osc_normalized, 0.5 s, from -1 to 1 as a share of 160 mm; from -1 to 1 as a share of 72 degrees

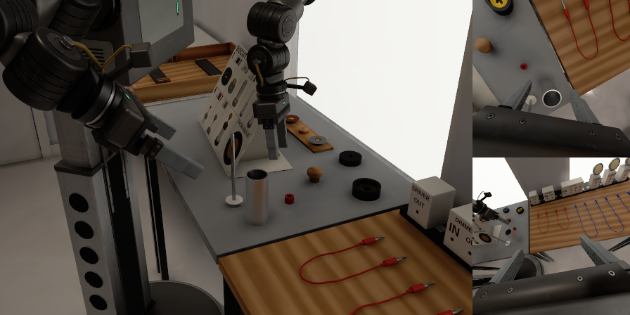R 395 -498 414, 53 51 -68, 67 -74 -4, 110. L 423 -47 195, 16 -13 -98, 0 -99 13, 75. Base. Camera 689 -1084 748, -30 83 -47, 95 32 -2

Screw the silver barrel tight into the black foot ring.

[0.000, 0.000, 0.000, 0.000, 0.000, 0.000, -1.00, -0.204, -0.138, -0.126, 0.081, 0.096, 0.015, -0.35, 0.000, 0.000, 0.000]
